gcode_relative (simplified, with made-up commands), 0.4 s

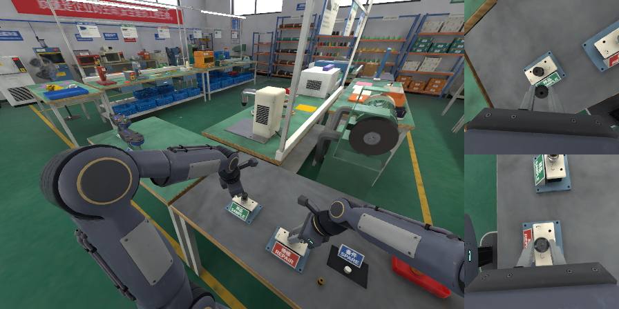R 437 79 95, 0 44 -90, 100 0 0, 31. L 432 324 165, 37 2 -93, -58 -77 -25, 24. Base. Camera 43 55 666, 66 50 -57, 61 -79 0

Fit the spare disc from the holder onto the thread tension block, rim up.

T1 G91 G1 X0.1 Y0.3 Z-9.8 A0.0 B0.0 C0.0 S24.7
T2 G91 G1 X0.0 Y0.0 Z0.0 A0.0 B0.0 C0.0 S16.8
